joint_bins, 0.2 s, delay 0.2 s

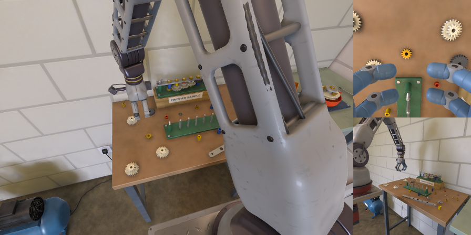R joints -20 32 109 0 39 19, 720 184 158, 0 0 -100, 100 2 0, 36, tips 18 -26 131, 18 26 131, -18 26 131, -18 -26 131. Torso joints 511. Base. Head -15 47. Camera 231 169 632, 65 -18 -74, -26 -97 0

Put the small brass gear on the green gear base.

126 124 135 128 125 130 72 128 128 128 128 128 128 128 128 128 128 128 128 114 128 128 128 128 128
